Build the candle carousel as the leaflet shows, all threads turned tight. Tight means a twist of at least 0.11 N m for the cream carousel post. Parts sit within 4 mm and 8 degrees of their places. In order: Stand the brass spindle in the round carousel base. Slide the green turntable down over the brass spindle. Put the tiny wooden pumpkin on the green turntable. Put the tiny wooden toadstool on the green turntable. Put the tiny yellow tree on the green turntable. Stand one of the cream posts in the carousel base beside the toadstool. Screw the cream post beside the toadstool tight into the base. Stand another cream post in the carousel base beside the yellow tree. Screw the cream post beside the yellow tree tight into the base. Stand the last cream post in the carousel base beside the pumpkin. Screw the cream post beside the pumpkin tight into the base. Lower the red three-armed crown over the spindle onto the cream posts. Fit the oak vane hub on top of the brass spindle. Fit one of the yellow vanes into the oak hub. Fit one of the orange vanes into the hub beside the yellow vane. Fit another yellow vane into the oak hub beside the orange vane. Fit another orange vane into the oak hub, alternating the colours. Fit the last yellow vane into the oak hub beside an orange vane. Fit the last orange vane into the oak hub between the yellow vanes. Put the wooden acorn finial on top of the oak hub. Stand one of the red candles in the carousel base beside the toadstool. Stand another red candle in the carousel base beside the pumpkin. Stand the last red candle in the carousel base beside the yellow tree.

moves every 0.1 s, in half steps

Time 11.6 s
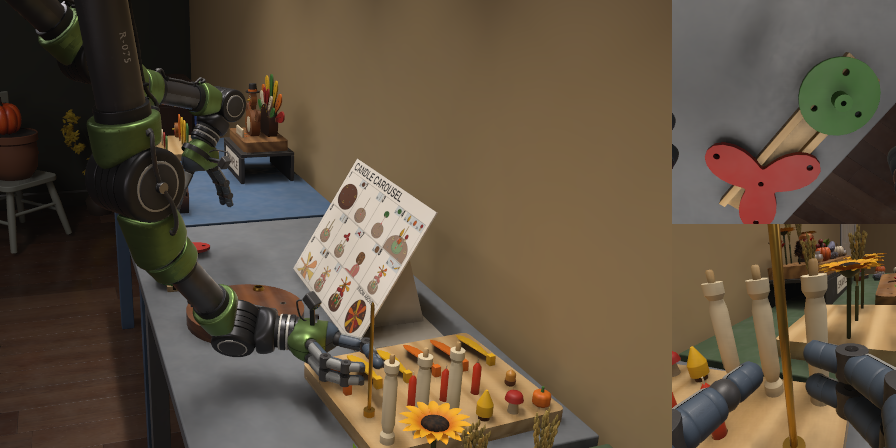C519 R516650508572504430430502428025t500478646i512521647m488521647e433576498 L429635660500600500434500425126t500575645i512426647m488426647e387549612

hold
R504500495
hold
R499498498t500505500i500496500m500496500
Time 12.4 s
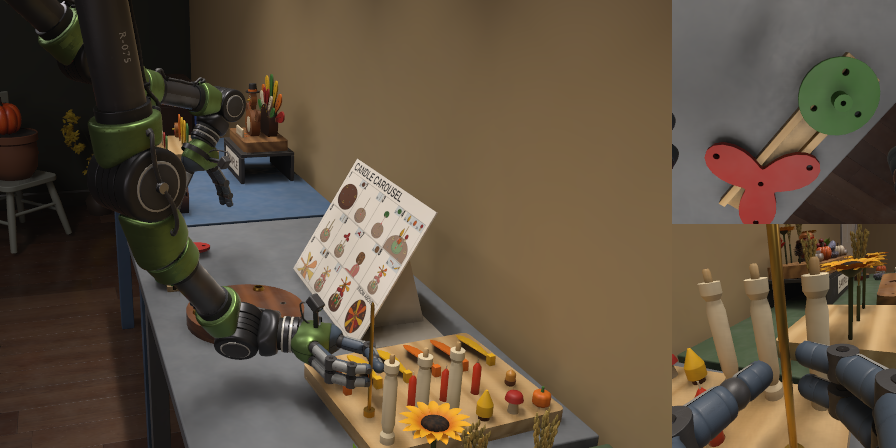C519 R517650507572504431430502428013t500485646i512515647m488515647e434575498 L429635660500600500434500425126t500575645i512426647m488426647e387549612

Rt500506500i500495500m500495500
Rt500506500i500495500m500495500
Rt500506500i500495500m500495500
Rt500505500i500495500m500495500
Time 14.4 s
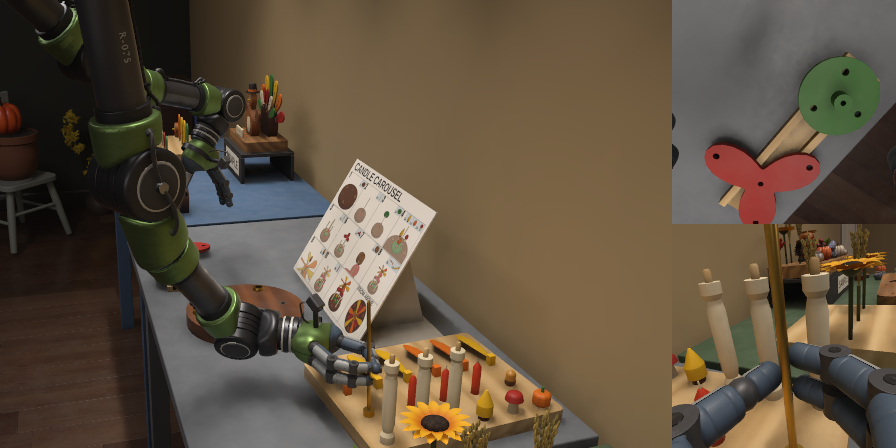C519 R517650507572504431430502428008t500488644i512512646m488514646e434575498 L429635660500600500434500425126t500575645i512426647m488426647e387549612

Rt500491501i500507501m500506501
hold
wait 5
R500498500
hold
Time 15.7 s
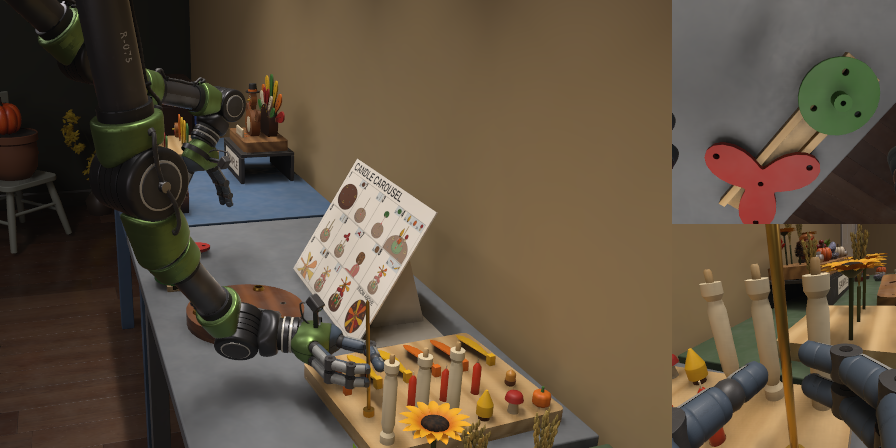C519 R517650507572503431431502428019t500481645i512518646m488518647e434575499 L429635660500600500434500425126t500575645i512426647m488426647e387549612

R491500504495500493500
R492498506495500493500
hold
hold
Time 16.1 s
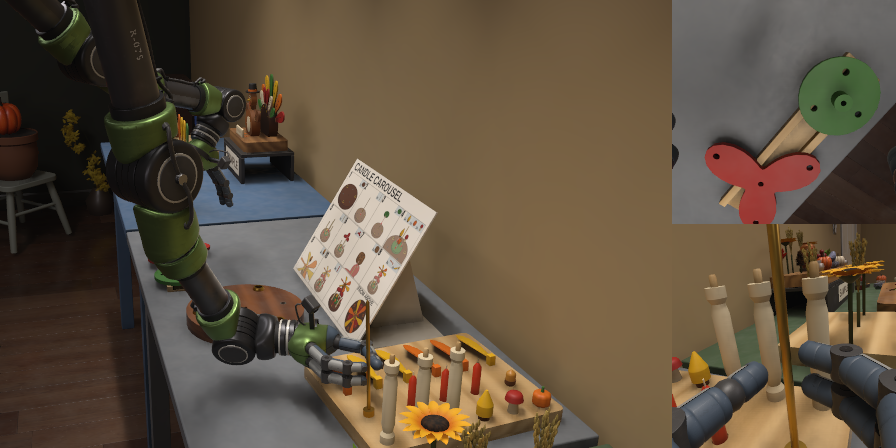C519 R516650509572499431431502428019t500481645i512518646m488518647e439574504 L429635660500600500434500425126t500575645i512426647m488426647e387549612

hold
Rt500503500i500496500m500495500
Rt500504500i500495500m500494500
Rt500504500
Rt500504500i500495500m500494500
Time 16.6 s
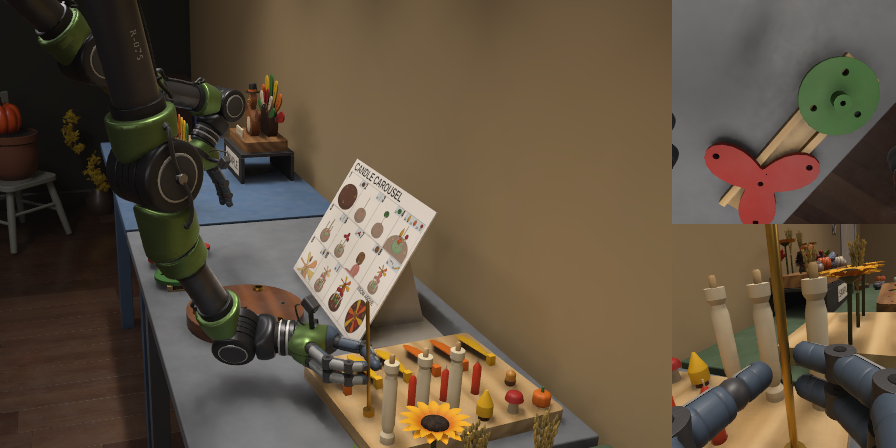C519 R515650508572499431431503428012t500485645i512514647m488513647e439574505 L429635660500600500434500425126t500575645i512426647m488426647e387549612

Rt500504500i500495500m500494500
Rt500504500i500495500m500494500
Rt500504500i500495500m500494499
Rt500499500i500495500m500499499
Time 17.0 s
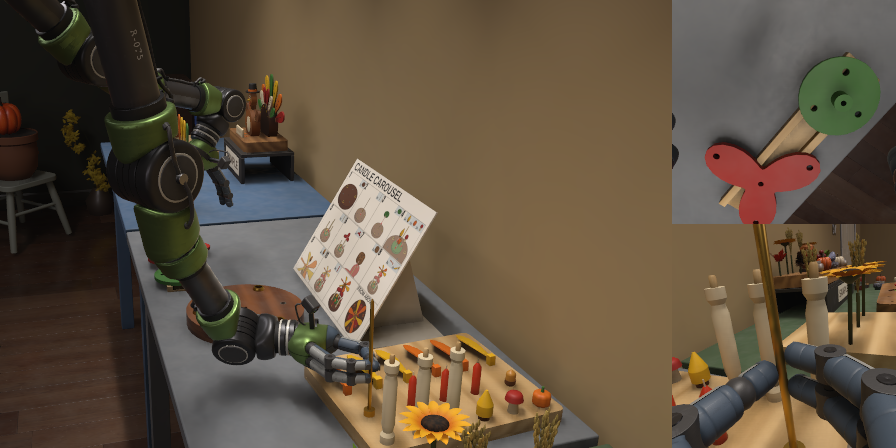C519 R516650508572499431431502428003t500488646i512509647m488509648e439574505 L429635660500600500434500425126t500575645i512426647m488426647e387549612

Rt500501499i500499499m500497498
Rt500505498i500498499m500495498
Rt500510496i500497497m500493497
Ri500496498m500493498
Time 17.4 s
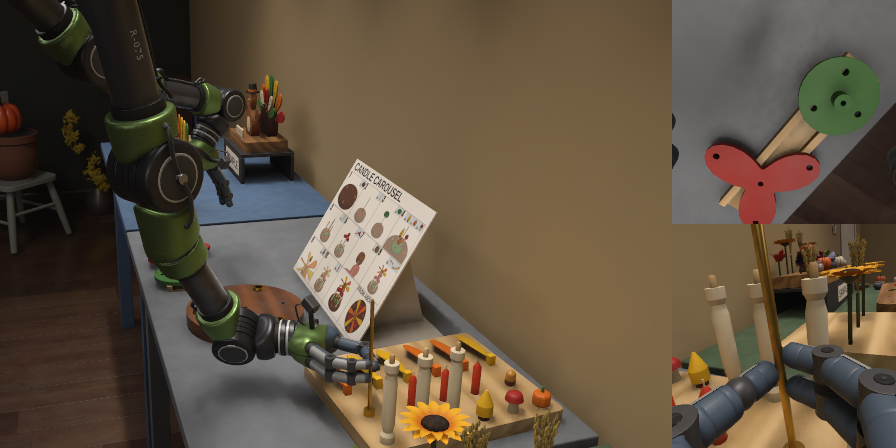C519 R516650508572499431431502428002t500489645i512508646m488508647e439574505 L429635660500600500434500425126t500575645i512426647m488426647e387549612

Rt500508497i500495498
Rt500507497
Rm500492497
hold
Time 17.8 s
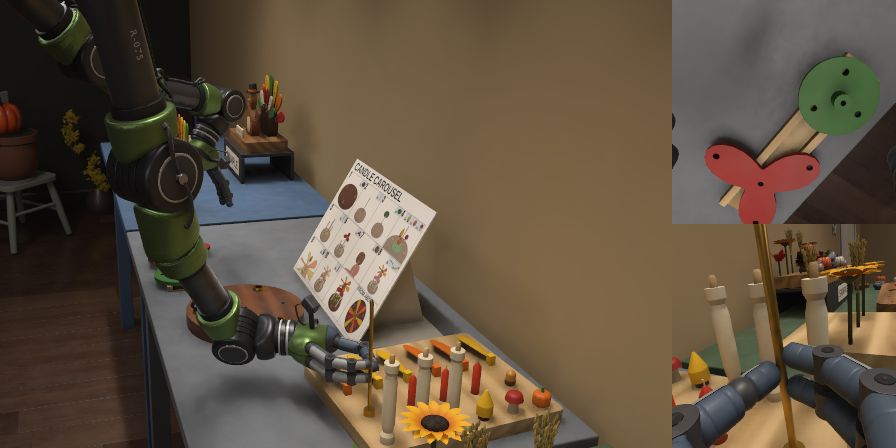C519 R516650508572499431431502428001t500489645i512508646m488508647e439574505 L429635660500600500434500425126t500575645i512426647m488426647e387549612

hold
R499490498
R497478500
R497470500
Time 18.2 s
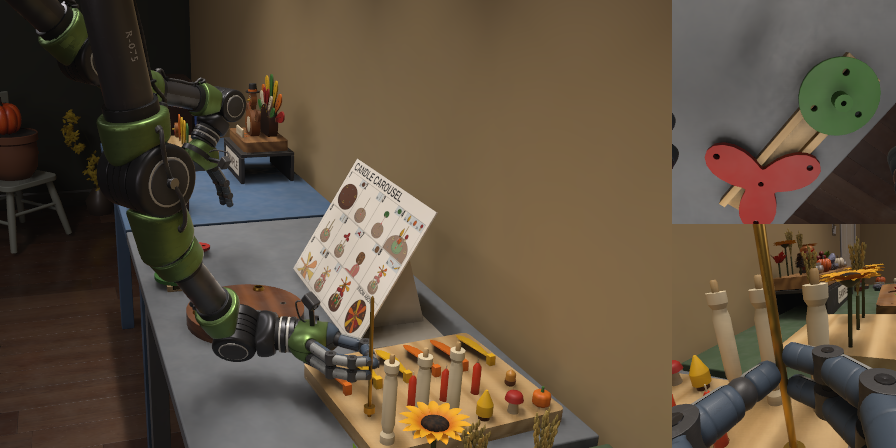C519 R516648509572499430430502428001t500489645i512508646m488508647e436575502 L429635660500600500434500425126t500575645i512426647m488426647e387549612

R497468500
R496468505500498497500
R495468511500494497500
R491470529499486496500
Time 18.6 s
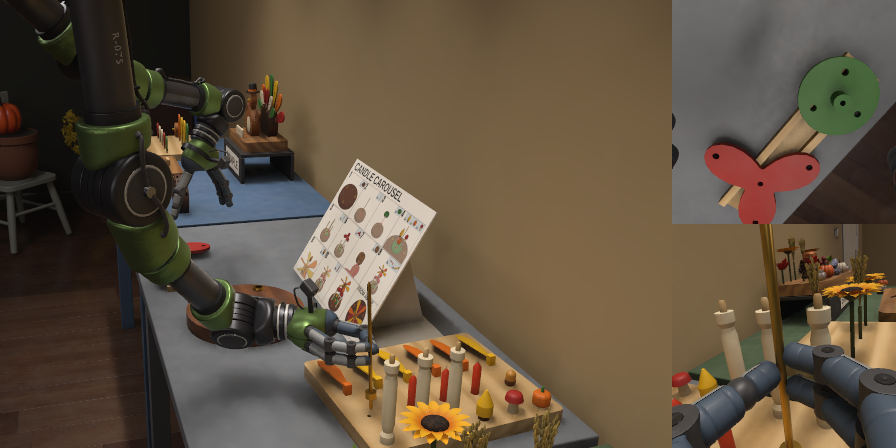C519 R515643510573498432432503427001t500489645i512508646m488507647e430576494 L429635660500600500434500425126t500575645i512426647m488426647e387549612

R485470545498478494500
R477470568500468493500
R468472583500462493500
R460476596500456493500
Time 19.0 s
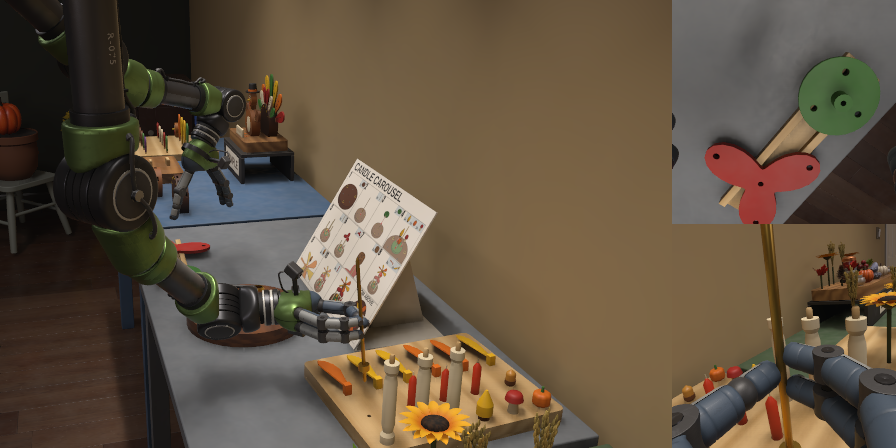C519 R511638523585495448448505415001t500489645i512508646m488507647e426576489 L429635660500600500434500425126t500575645i512426647m488426647e387549612

R454482601501456494500
R449488604499454496500
R444492605499454498500
R440498606499456498500
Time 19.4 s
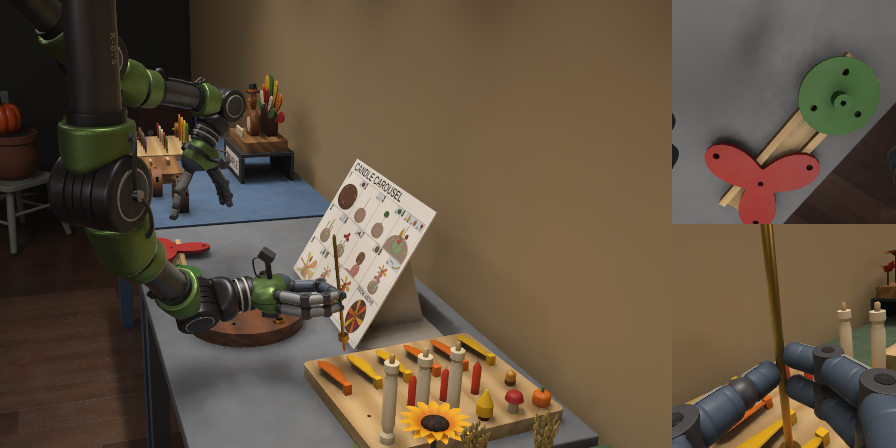C519 R502636543596493473474506404001t500489645i512508646m488507647e425576486 L429635660500600500434500425126t500575645i512426647m488426647e387549612

R436500604500456500500
R433502603500456503500
R430502598500456503500
R428502597500456503500
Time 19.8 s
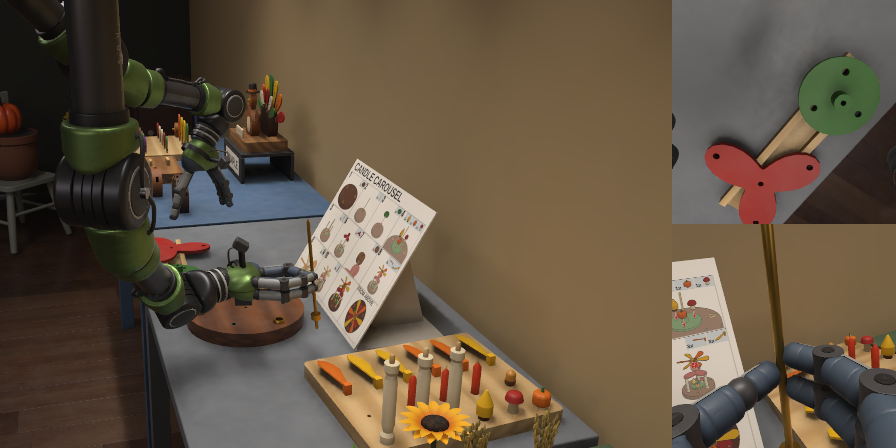C519 R490636562600494499500506400001t500489645i512508646m488507647e426576487 L429635660500600500434500425126t500575645i512426647m488426647e387549612

R425504594498456504500
R422506594499456506500
R421506592499456506500
R419506591499456506500
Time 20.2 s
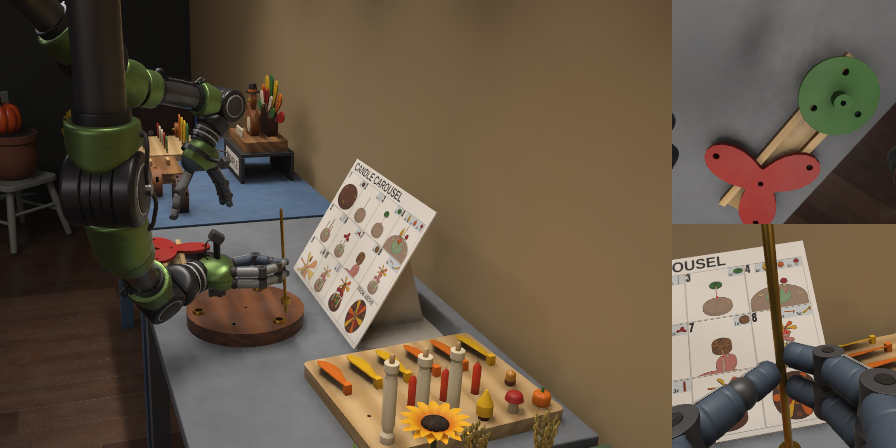C519 R476637579597497526526505404001t500489645i512508646m488507647e426576489 L429635660500600500434500425126t500575645i512426647m488426647e387549612

R419506586497456507500
R423508578495458506500
R431508568495462506500
R443512557496468505500
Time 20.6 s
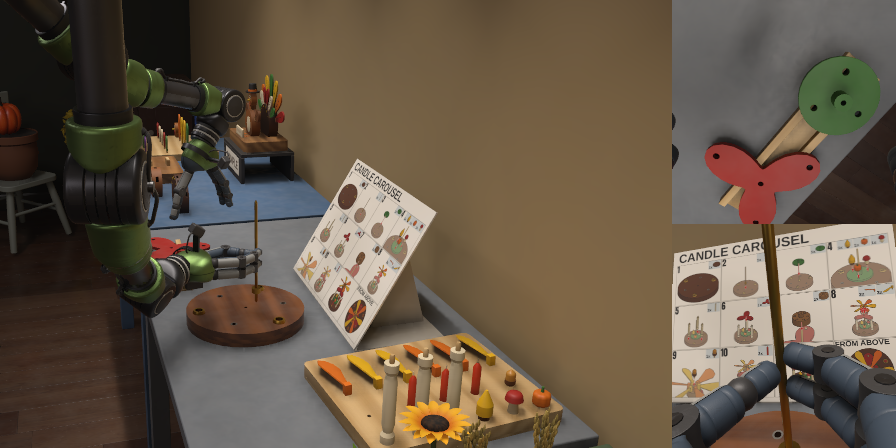C519 R463639594587501549549504413001t500489645i512508646m488507647e426576492 L429635660500600500434500425126t500575645i512426647m488426647e387549612

R455514544497476502500
R474512526497484502500
R488506511
hold
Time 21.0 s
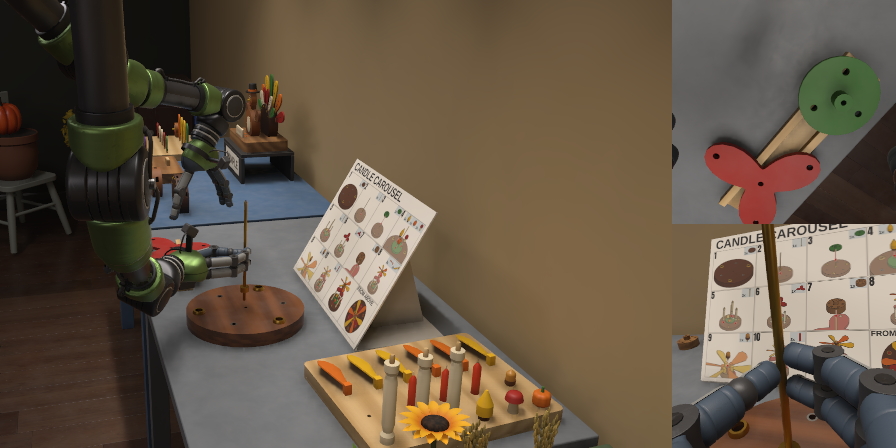C519 R458641599583503556556503417001t500489645i512508646m488507647e426576495 L429635660500600500434500425126t500575645i512426647m488426647e387549612

hold
hold
R500500497499500498500
R502504499493500497500
R502508499492500496500
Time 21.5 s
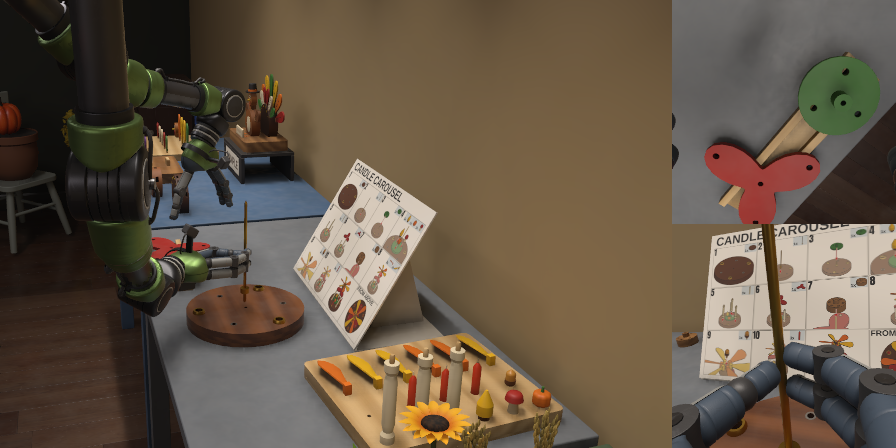C519 R459642599582504556556501417001t500489645i512508646m488507647e426576494 L429635660500600500434500425126t500575645i512426647m488426647e387549612

R500510497
R500512497
R499512498
R499512498
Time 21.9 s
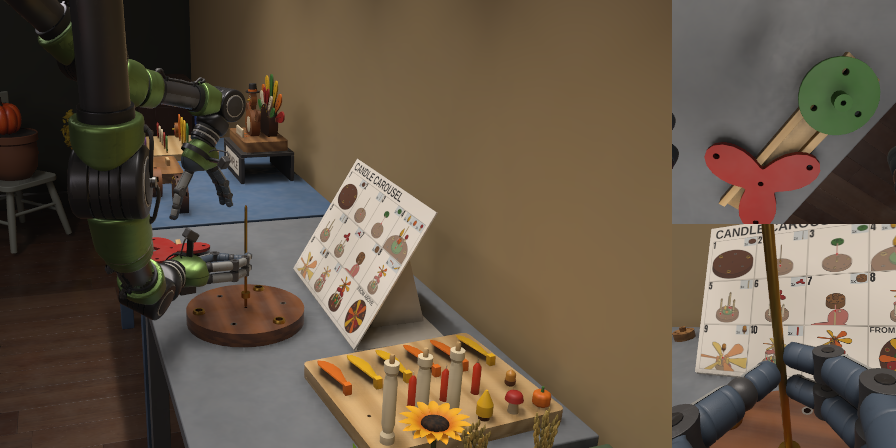C519 R459644599583504556556499417001t500489645i512508646m488507647e426576497 L429635660500600500434500425126t500575645i512426647m488426647e387549612

R499510498
R499510498
R499510498
R499512498
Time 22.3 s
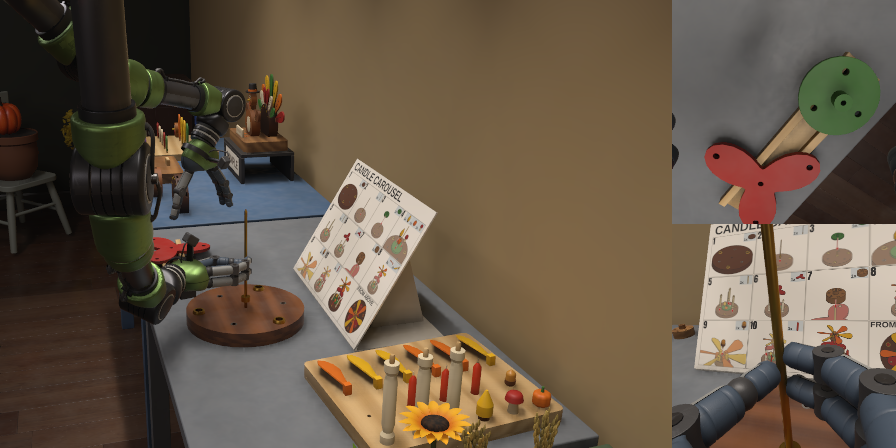C519 R459646599583504556556499417001t500489645i512508646m488507647e426576500 L429635660500600500434500425126t500575645i512426647m488426647e387549612

R499512498
R499512498t500506498i500494497m500493497
R499512498
R499508498
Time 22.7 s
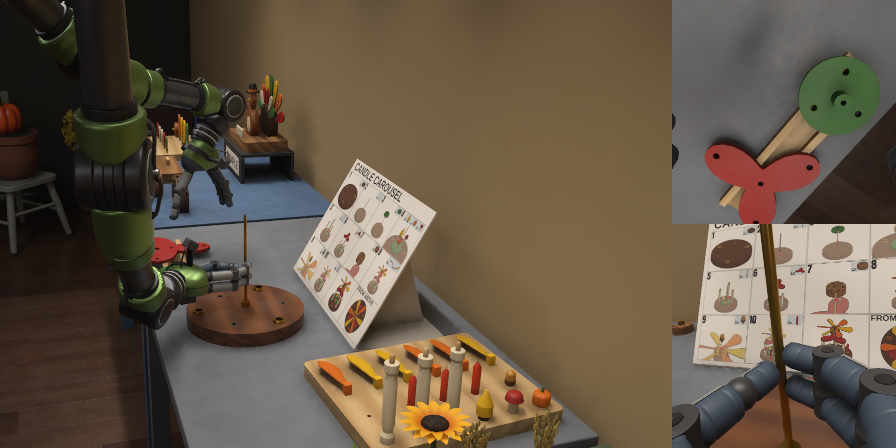C519 R459649599582504556557499418001t500489645i512507646m488507647e425575504 L429635660500600500434500425126t500575645i512426647m488426647e387549612

hold
hold
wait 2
R500500497
hold
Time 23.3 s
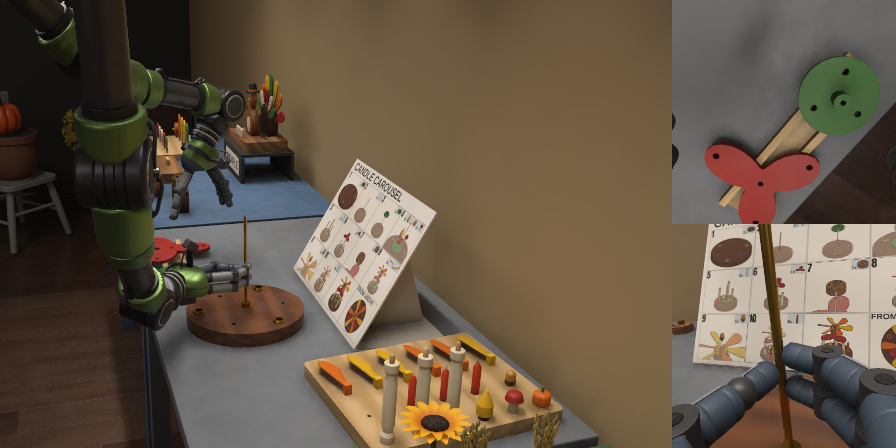C519 R459649599582504556556499417001t500489645i512507646m488507647e425575505 L429635660500600500434500425126t500575645i512426647m488426647e387549612

R500500497
hold
R499498498
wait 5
Rt500504499i500497499m500497499
Rt500501500i500499500m500499500
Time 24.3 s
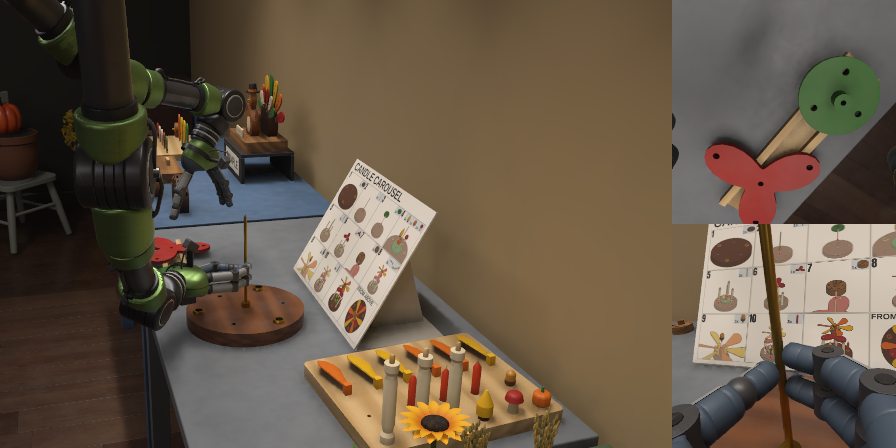C519 R459649599582504556556499417002t500488645i512508646m488507647e425575505 L429635660500600500434500425126t500575645i512426647m488426647e387549612

Rt500498500i500502500m500502500
Rt500497500i500503500m500503500
Rt500496500i500504500m500504500
Rt500492500i500509500m500510500
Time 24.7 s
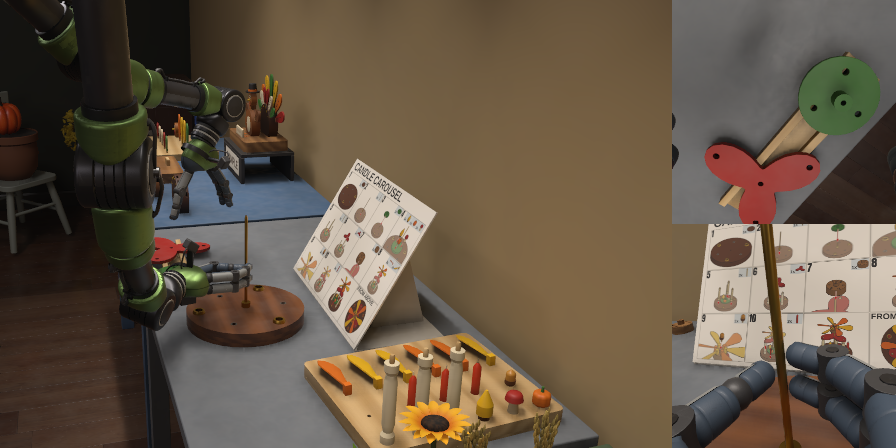C519 R459649599582504556556499417009t500485646i512511646m488511647e425575505 L429635660500600500434500425126t500575645i512426647m488426647e387549612

Rt500495500
Rt500496500i500507500
hold
hold
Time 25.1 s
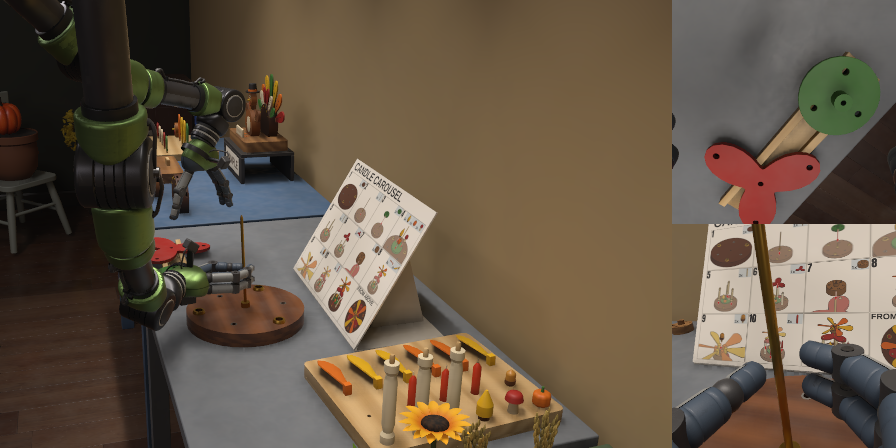C519 R459649599583504556556499417021t500480646i512518646m488519647e425575505 L429635660500600500434500425126t500575645i512426647m488426647e387549612

R491496491 L499500498504506499500t500497500i500501500m500501500
R477494482 L500504500510518498500t500491503i500507502m500507502
R463492472 L502506499518528497500t500497500i500503500m500503500
R458488468 L502504499522534497500t500493502i500506502m500506502
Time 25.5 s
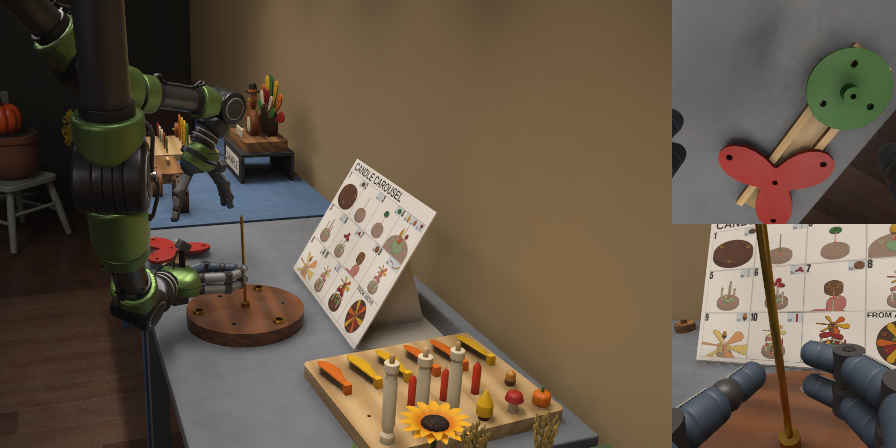C519 R455648596583504556556499417022t500480646i512519646m488519647e425575501 L430636661502600506426506433122t500570647i512430647m488430647e386552609

R470484465503504500500t500492500i500508500m500508499 L502500499523536498500t500482503i500514503m500514503
R492474461508510504500t500490500i500511500m500511499 L499494498522536499500t500498500i500502500m500502500
R521464461516518509500t500491500 L498488497523534501500t500491502i500508502m500508502
R547454459522526511500 L494480495521534502500t500511496i500493497m500493497
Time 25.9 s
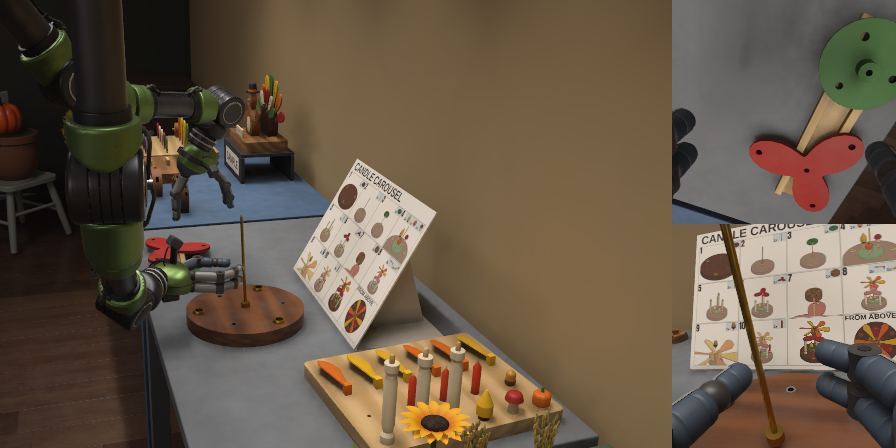C519 R454643589586504550550506414040t500471646i512528646m488528646e426576493 L430635661505598519413514452105t500561649i512438649m488438649e382559600

R561450462527530510500i500502500 L490472490521534505500
R566446466530532511500 L486464488522536507500t500509497
R568446472530532511500 L485466486522536507500
R569446476528532512500 L485472486520534508500
